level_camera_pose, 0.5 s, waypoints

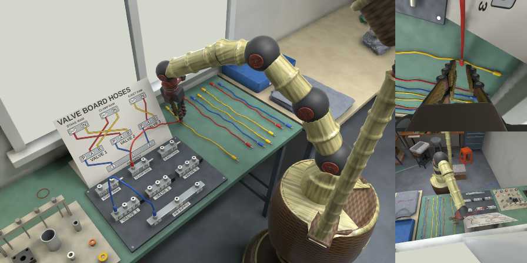R -93 977 1147, 13 97 21, -86 0 51, 22. Base. Camera 1049, 0 69 72, 100 1 0
R477744537513597521414500551022 B500500500

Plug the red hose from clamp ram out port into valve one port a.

R478753539513597522413500550022
